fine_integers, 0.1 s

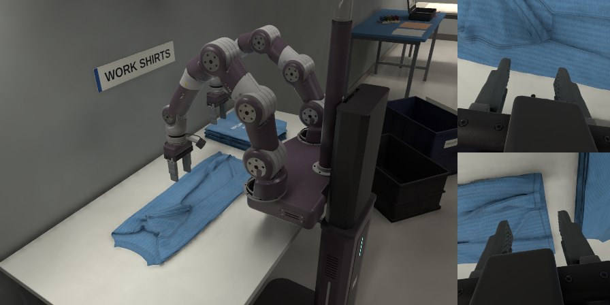R 510 -202 193, 0 3 -100, 0 -100 -3, 60. L 383 206 184, 0 2 -100, 1 -100 -2, 58. Base. Camera -394 1020 904, 50 -71 -50, -83 -56 -4
50977,-20174,19262,-31156,0,76,6017,38288,20612,18356,-31188,-116,-19,5767,0,0,0

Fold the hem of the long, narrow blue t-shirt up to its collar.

51019,-20110,18770,-31056,2,18,6017,36835,16955,17081,-31187,-116,-4,5767,5,2,0
